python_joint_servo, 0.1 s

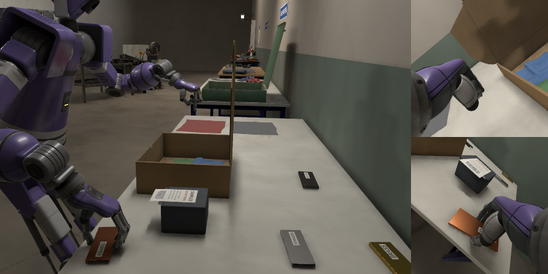R joints -4 43 30 96 68 -58 -33, 350 -486 816, 0 0 -100, 98 19 0, 45, tips 16 15 124, 21 75 125, 4 75 126, -13 74 121. L joints 17 56 6 128 45 -61 21, 465 294 987, 25 -5 -97, -95 18 -26, 0, tips 21 -44 80, 18 -48 125, 6 -44 75, -10 -40 66. Torso joints 467. Base. Camera 640 -1192 1251, -8 96 -25, 100 9 1
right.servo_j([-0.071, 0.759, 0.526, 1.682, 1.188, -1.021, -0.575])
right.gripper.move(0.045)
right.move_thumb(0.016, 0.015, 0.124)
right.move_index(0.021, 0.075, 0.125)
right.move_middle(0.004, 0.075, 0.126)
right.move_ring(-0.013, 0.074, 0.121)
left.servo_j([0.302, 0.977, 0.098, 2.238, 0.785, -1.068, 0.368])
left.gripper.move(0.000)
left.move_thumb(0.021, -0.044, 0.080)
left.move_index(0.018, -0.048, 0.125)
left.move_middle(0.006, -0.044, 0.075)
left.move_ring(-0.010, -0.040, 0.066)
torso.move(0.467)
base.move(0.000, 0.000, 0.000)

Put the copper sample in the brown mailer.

right.servo_j([-0.079, 0.766, 0.539, 1.699, 1.190, -1.032, -0.561])
right.gripper.move(0.030)
right.move_thumb(0.017, 0.035, 0.121)
right.move_index(0.021, 0.063, 0.123)
right.move_middle(0.004, 0.069, 0.124)
right.move_ring(-0.012, 0.072, 0.122)
left.servo_j([0.301, 0.977, 0.099, 2.238, 0.785, -1.067, 0.367])
left.move_middle(0.007, -0.043, 0.075)
left.move_ring(-0.010, -0.040, 0.067)
